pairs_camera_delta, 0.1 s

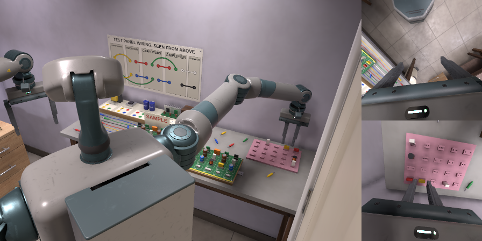R 525 106 1362, -2 86 51, -90 -24 37, 33. L -558 20 1083, -2 86 51, -80 30 -53, 128. Base. Camera 837, 2 -86 -51

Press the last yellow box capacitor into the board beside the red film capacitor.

R: position x=+0 y=+18 z=+11 | L: position x=+0 y=+0 z=+0 rotation rx=-0.1 ry=+0.0 rz=+0.0
